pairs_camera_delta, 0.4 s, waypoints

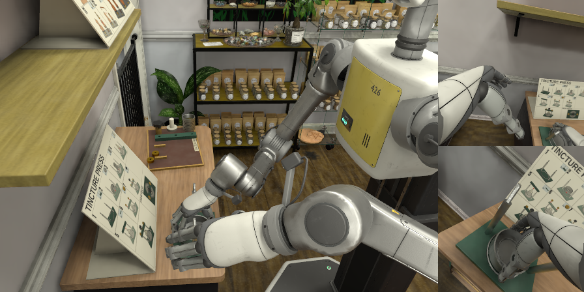R -71 263 1031, -2 84 53, -96 13 -24, 100, tips 9 -7 134, 25 109 136, 7 109 136, -11 107 131. L -19 149 561, -28 27 92, 92 -20 33, 104, tips 9 10 133, 25 -112 135, 6 -113 135, -11 -113 131. Base. Camera 1600, 2 -83 -56

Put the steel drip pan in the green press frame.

R: position x=-1 y=+2 z=+2 grip=-15 thumb thumb_x=-3 thumb_y=+29 thumb_z=+3 index index_x=-3 index_y=-14 index_z=+3 middle middle_x=+0 middle_y=-10 middle_z=+0 ring ring_x=+0 ring_y=-4 ring_z=+1 | L: position x=+0 y=+0 z=+0 rotation rx=-0.4 ry=+0.0 rz=+0.5 thumb thumb_x=+0 thumb_y=+0 thumb_z=+0 middle middle_x=+0 middle_y=+0 middle_z=+0 | base forward=+0 left=+0 turn_left=+0.0
